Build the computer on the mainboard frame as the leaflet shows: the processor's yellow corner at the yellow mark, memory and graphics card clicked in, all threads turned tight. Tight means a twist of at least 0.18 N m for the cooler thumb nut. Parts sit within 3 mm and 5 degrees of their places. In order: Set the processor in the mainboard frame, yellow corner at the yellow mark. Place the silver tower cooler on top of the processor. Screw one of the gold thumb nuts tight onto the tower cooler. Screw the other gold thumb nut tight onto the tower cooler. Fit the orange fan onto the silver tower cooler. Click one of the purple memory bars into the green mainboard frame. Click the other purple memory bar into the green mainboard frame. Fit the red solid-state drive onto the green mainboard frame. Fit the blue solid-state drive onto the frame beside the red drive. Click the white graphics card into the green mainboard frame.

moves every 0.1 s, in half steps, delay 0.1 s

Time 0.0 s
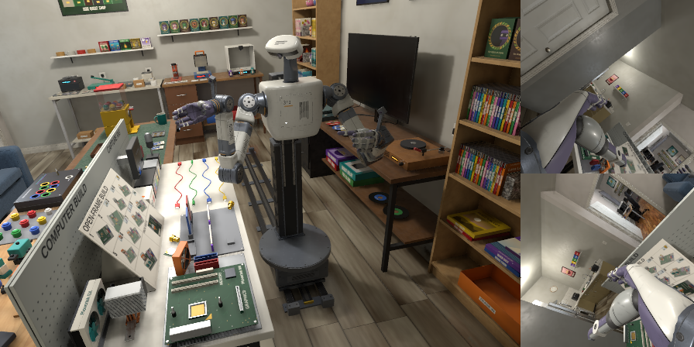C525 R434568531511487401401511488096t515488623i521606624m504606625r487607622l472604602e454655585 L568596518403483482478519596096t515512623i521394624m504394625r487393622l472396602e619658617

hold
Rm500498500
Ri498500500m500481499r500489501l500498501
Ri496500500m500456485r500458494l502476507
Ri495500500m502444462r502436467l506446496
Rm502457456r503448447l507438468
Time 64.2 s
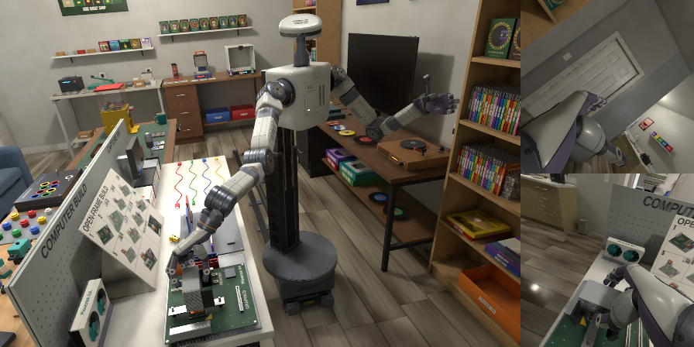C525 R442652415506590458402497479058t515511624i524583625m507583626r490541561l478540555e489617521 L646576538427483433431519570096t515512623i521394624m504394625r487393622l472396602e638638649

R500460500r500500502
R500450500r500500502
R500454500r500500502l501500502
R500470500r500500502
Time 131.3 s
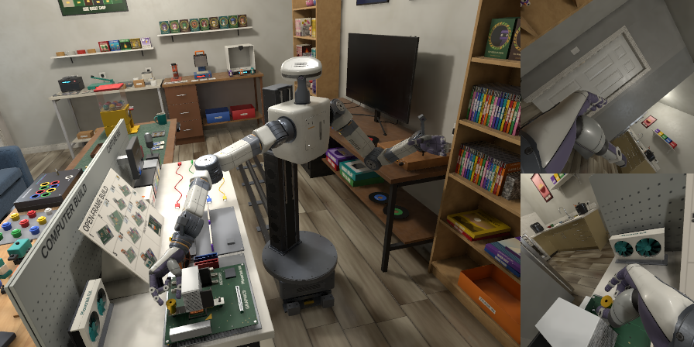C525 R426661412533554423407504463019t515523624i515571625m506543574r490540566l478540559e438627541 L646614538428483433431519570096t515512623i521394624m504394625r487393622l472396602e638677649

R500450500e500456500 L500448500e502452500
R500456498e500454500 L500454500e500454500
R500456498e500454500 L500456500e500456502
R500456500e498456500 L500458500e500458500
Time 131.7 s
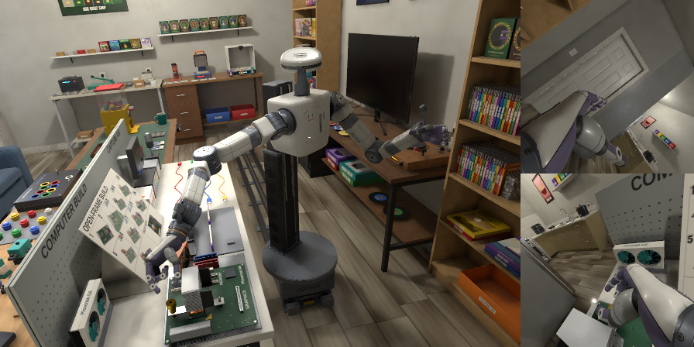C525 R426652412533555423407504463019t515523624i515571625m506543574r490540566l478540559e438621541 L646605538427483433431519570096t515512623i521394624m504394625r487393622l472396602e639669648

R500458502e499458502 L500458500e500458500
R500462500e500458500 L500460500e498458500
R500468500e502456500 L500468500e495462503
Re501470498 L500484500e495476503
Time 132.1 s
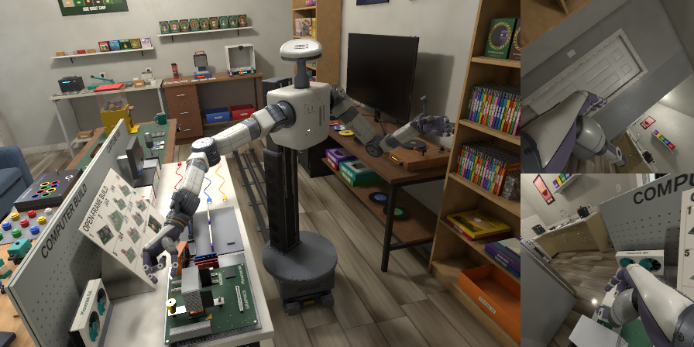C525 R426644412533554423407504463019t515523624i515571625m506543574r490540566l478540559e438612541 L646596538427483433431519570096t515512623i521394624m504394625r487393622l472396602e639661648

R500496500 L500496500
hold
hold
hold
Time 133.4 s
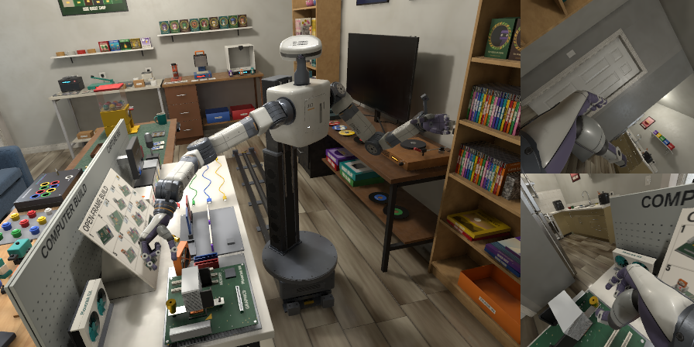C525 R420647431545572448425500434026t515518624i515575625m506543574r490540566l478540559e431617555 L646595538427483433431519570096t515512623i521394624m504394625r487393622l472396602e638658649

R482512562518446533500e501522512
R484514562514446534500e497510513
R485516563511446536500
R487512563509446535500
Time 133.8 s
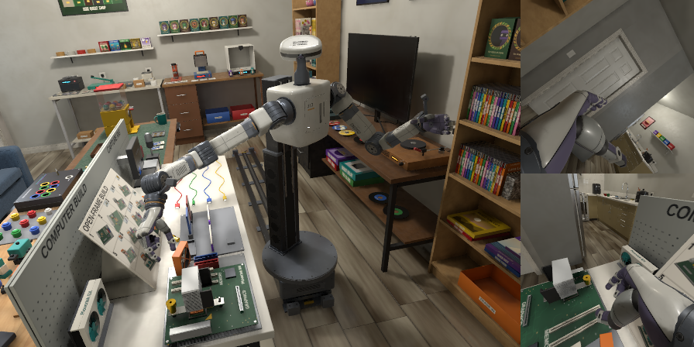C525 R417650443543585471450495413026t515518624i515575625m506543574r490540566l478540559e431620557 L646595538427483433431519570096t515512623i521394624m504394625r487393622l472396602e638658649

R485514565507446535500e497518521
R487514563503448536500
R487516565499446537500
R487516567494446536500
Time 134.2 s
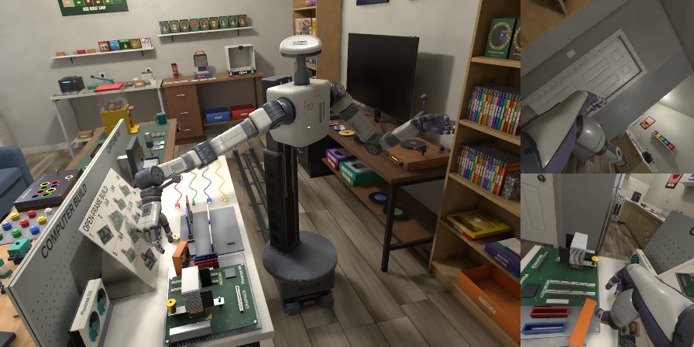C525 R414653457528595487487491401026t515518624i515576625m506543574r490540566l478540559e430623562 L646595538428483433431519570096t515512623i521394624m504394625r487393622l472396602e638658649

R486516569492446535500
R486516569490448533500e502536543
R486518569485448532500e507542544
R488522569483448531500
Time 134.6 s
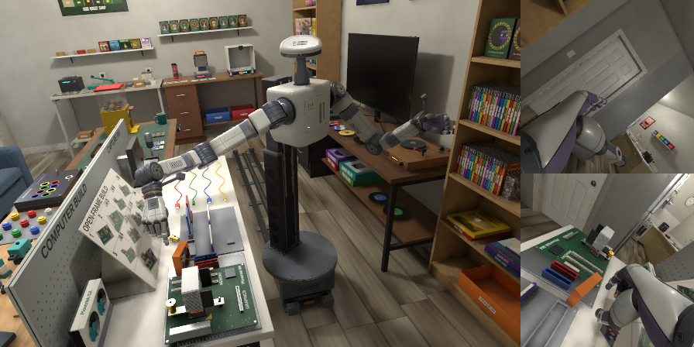C525 R410656471507599489527487404026t515518624i515576625m506543574r490540566l478540559e429628571 L646595538427483433431519570096t515512623i521394624m504394625r487393622l472396602e638658649

R488522569480446529500
R486520569478448528500
R485524572476446527500
R486526571473446523500
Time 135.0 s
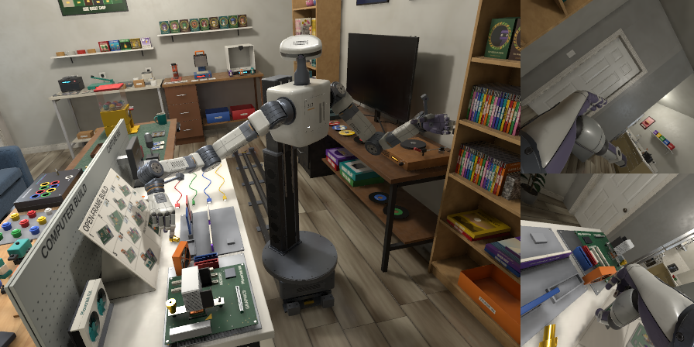C525 R407660484493596475562484423026t515518624i515576625m506543574r490540566l478540559e430635582 L646595538427483433431519570096t515512623i521394624m504394625r487393622l472396602e638658649

R488530571474450519500
R487536575473454515500
R491540566480464511500
R499540548487478505500
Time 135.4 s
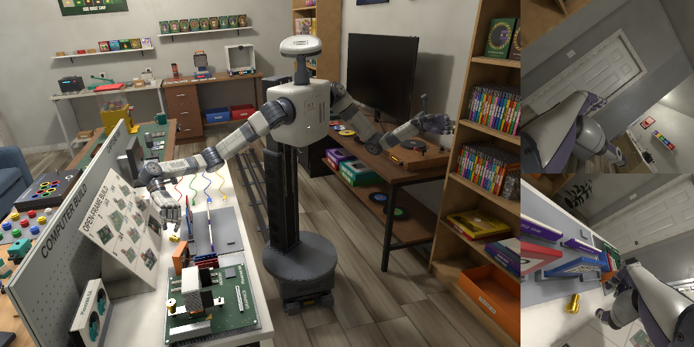C525 R404667500493587451588482456026t515518624i515576625m506543574r490540566l478540559e434642594 L646595538427483433431519570096t515512623i521394624m504394625r487393622l472396602e638658649

R502530524495490503500
R502516508498496500500
R500502500
hold
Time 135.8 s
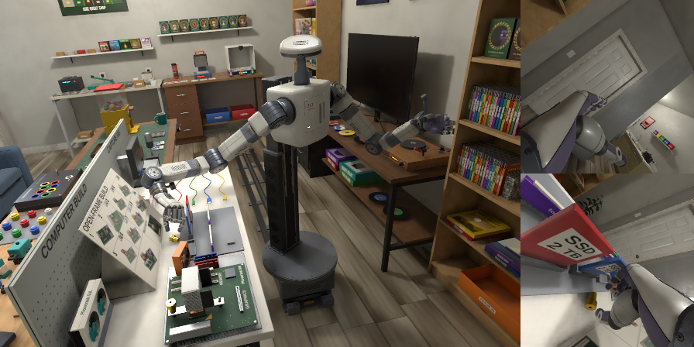C525 R404672504495585447591482463026t515518624i515576625m506543574r490540566l478540559e435644595 L646595538428483433431519570096t515512623i521394624m504394625r487393622l472396602e638658649

hold
R501512498502502501500
R501524496502504501500
R501532496502504500500
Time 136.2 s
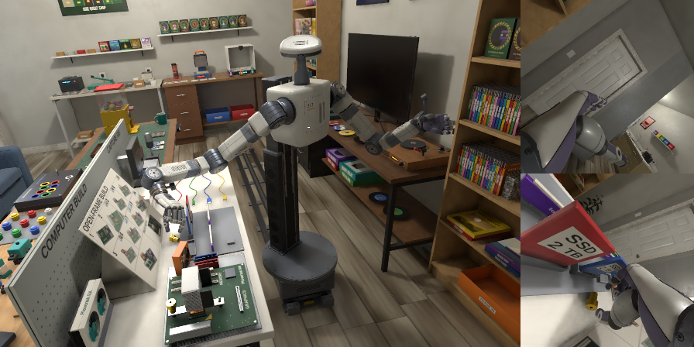C525 R404674504494585448591483462026t515518624i515576625m506543574r490540566l478540559e435645595 L646595538428483433431519570096t515512623i521394624m504394625r487393622l472396602e638658649

R501532496502504500500
R501528496
R499522496
R500512498
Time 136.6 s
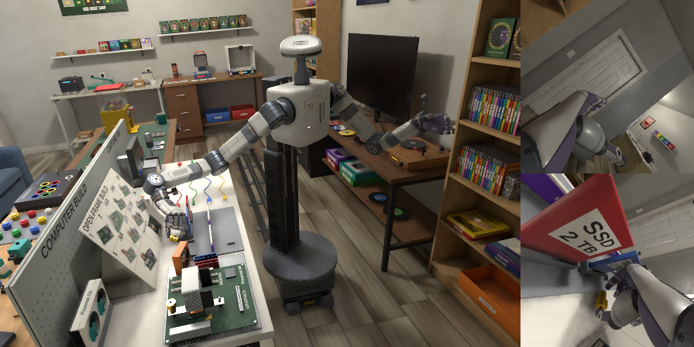C525 R404679503493586449590483460026t515518624i515576625m506543574r490540566l478540559e437646595 L646595538427483433431519570096t515512623i521394624m504394625r487393622l472396602e638658649

hold
hold
Rt500504500i500496500
hold
Rt500504500i500496500
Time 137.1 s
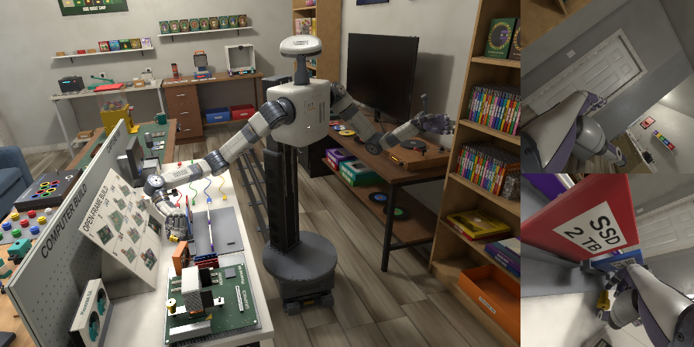C525 R404680503493586449590483460024t514520624i515574625m506543574r490540566l478540559e437647594 L646595538427483433431519570096t515512623i521394624m504394625r487393622l472396602e638658649

Rt500503500i500496500
Rt500503500i500496500
Rt500503500i500496500
Rt500499500i500499500
Rt501504499i501495499m500500499r500500499
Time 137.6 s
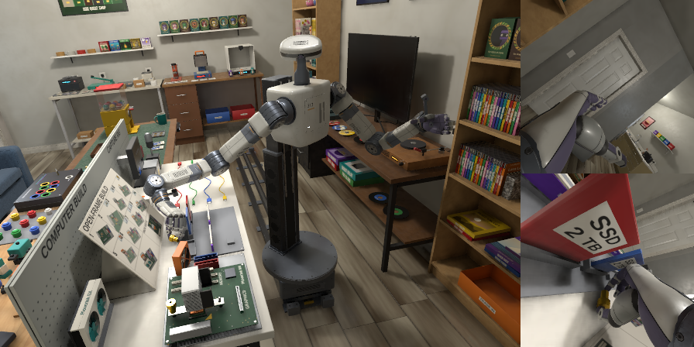C525 R404680503493586449590483460019t515523624i515570625m506543574r490540566l478540559e437647594 L646595538427483433431519570096t515512623i521394624m504394625r487393622l472396602e638658649

Rt501510498i501490498m500500497r500500497l501500498
Rt502514497i502487497
Rt501513497m500500497r500500497l501500497
Rt501514497i501487497m500500497r500500497
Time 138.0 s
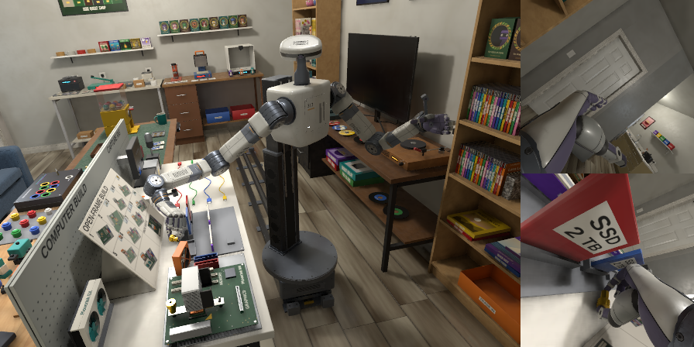C525 R404680503493586449590483460016t515525624i516568625m506543571r490540563l479540557e437647594 L646595538427483433431519570096t515512623i521394624m504394625r487393622l472396602e638658649

Rm500500497l501500498
Rm500500497r500500497l500500498
Rm500500497l500500498
hold
R498490500m500500497r500501497l500501498
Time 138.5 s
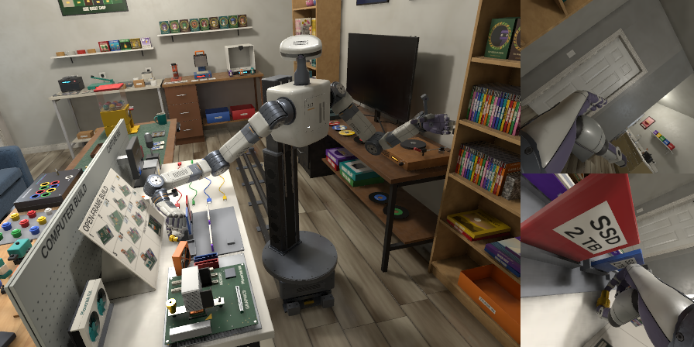C525 R404680503493586449590483460016t515525624i515568625m506543567r490540560l479540554e437647594 L646595538427483433431519570096t515512623i521394624m504394625r487393622l472396602e638658649

R494474501500502500500
R488458509500512500500
R481452525500530500500m500501498r500501498l500501498
R476458545498544500500
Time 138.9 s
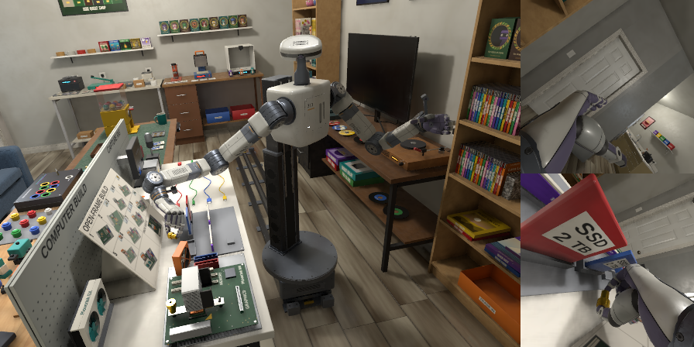C525 R402674504491586450588483455016t515525624i515568625m506543565r490541557l478541552e436646598 L646595538427483433431519570096t515512623i521394624m504394625r487393622l472396602e638658649

R477468559498552500500
R481480566498556500500t500513497m500501499r500502499
R484488568500558500500
R486494567500558500500
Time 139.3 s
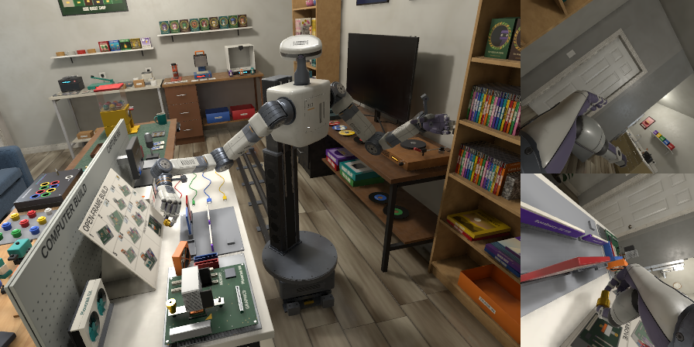C525 R397668516473586456566483426017t515525624i515568625m506545563r490543556l478542551e444651615 L646595538427483433431519570096t515512623i521394624m504394625r487393622l472396602e638658649

R486498569498558500500
R488504569498558500500
R487510567500558500500
R487518563500556500500
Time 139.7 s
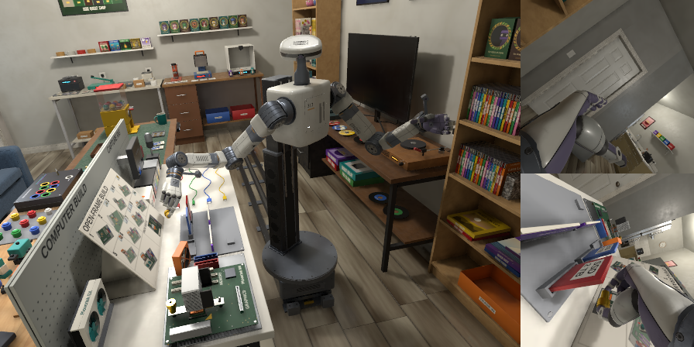C525 R394668531457585470531483406017t515525624i515568625m506545563r490543556l478542551e455655627 L646595538428483433431519570096t515512623i521394624m504394625r487393622l472396602e638658649

R487530557500552500500
R490538544500540500500e558536502
R495542524500524500500e553542481
R498534509500512500500e539534474
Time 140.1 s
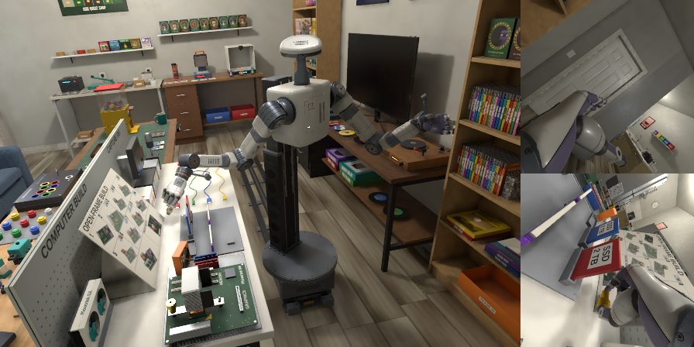C525 R391674542450585485499482402017t515525624i515568625m506545563r490543556l478542551e467662629 L646595538428483433431519570096t515512623i521394624m504394625r487393622l472396602e638658649

R499520502e519518485
hold
R500500500
hold
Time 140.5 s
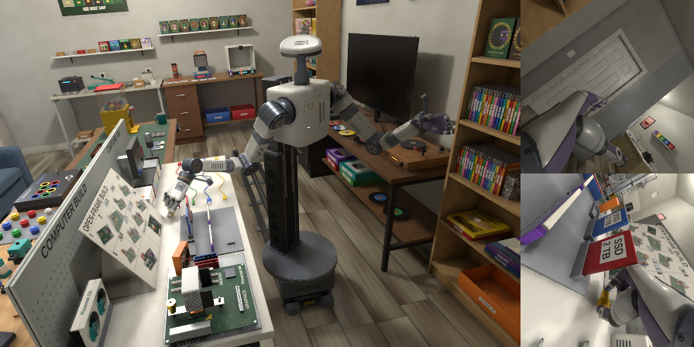C525 R391678543450585487496482402017t515525624i515568625m506545563r490543556l478542551e469664627 L646595538428483433431519570096t515512623i521394624m504394625r487393622l472396602e638658649

hold
hold
hold
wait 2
R500508500e509508494
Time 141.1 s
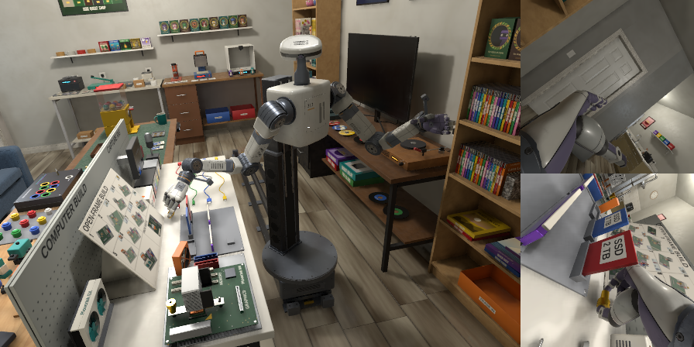C525 R391678542450585487496482402017t515525624i515568625m506545563r490543556l478542551e469664627 L646595538427483433431519570096t515512623i521394624m504394625r487393622l472396602e638658649

R500516500500500502500e513514486
R500514500e512512489
hold
hold
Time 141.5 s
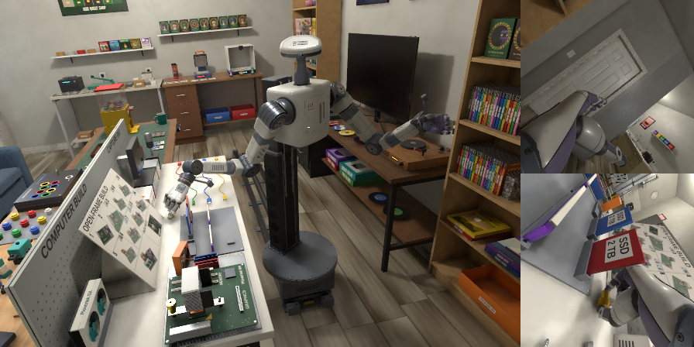C525 R391680542449585487496483402017t515525624i515568625m506545563r490543556l478542551e471666625 L646595538428483433431519570096t515512623i521394624m504394625r487393622l472396602e638658649

hold
Rt499507499i501493499
Rt501500500i500499500
Rt500498500i500502500
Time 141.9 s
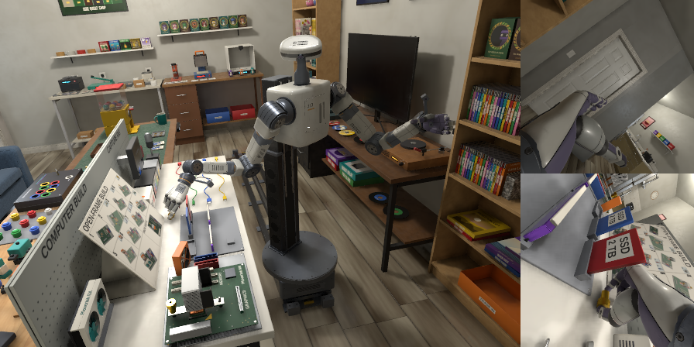C525 R391680542449585487496483402018t514524624i515569625m506545563r490543556l478542551e471666625 L646595538427483433431519570096t515512623i521394624m504394625r487393622l472396602e638658649

Rt501496500i500504500
Rt500495500i500506500m500499503r500499502l500499501
Rt500495500m500499506r500496504l501497503
Rt501495500r500499505l501498505
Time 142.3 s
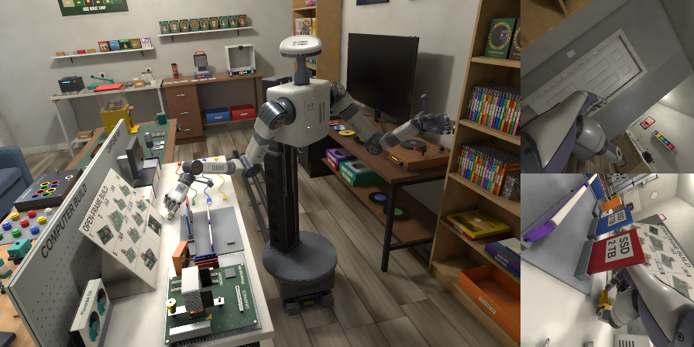C525 R391680542449585487496483402025t514520624i514575625m506544565r490542557l478540552e471666625 L646595538428483433431519570096t515512623i521394624m504394625r487393622l472396602e638658649

Rt501496500m500500506r500499503
R500502500t501496501m500500506r500500506
Rl500501503
Rt502497501i501500500m500500502r500499505
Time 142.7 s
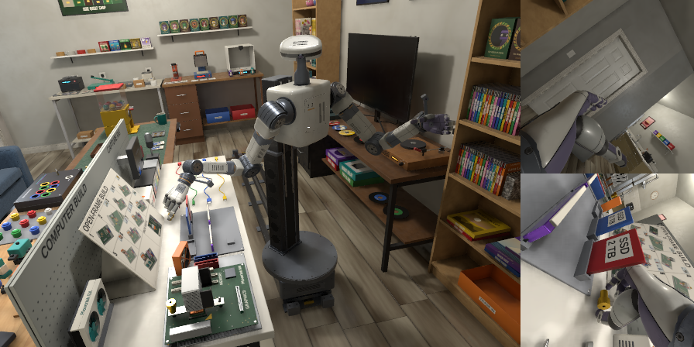C525 R391680542449585487496483402027t514517624i514576625m506544572r490540563l479539556e471666625 L646595538428483433431519570096t515512623i521394624m504394625r487393622l472396602e638658649

Rt502498500m500500501l500500503
Rm500500501
R500500500
R500482500
R500462500500502498500t502504500i500495500
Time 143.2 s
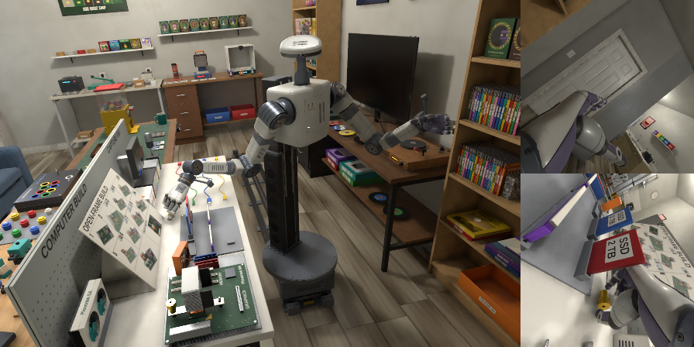C525 R391680542449585487496483402028t515517624i515575625m506544574r491540566l479539559e471666625 L646595538427483433431519570096t515512623i521394624m504394625r487393622l472396602e638658649

R498456500499514488500t500505500
R496464501498530474500t499505500
R495474497495542464500t499501500
R494484499492546461500t500505499i500494499m500500499r500501499
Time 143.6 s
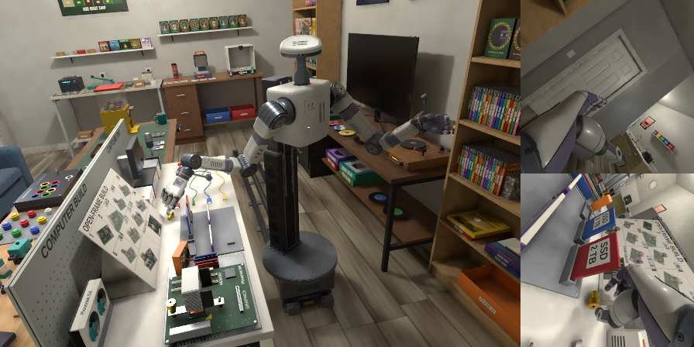C525 R391672543458590492481483403022t515521624i515571626m506544574r491540566l479539559e466665621 L646595538428483433431519570096t515512623i521394624m504394625r487393622l472396602e638658649

R494488501491548461500t500502500i499500500m500500501r499500500e488510449
R493490506487548462500t500504499i500496499m500500499r500500499
R496490507483550463500t500500501i500503500m500500501r500500501
R494492510481550464500
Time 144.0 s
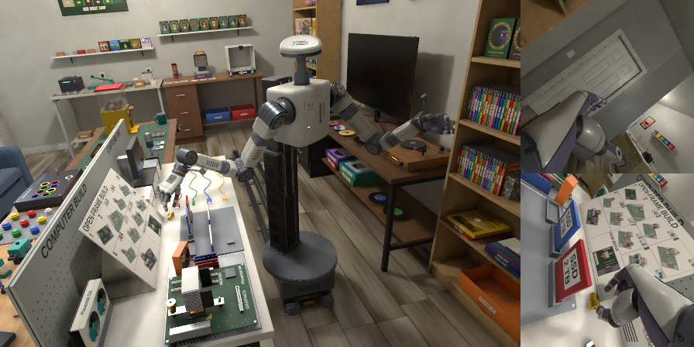C525 R391670543482598495446486417017t515524624i515568625m507544574r490540566l479539559e464667611 L646595538428483433431519570096t515512623i521394624m504394625r487393622l472396602e638658649

R495496512477548466500
R495500514474548469500
R497502515473548472500
R497504515469548475500
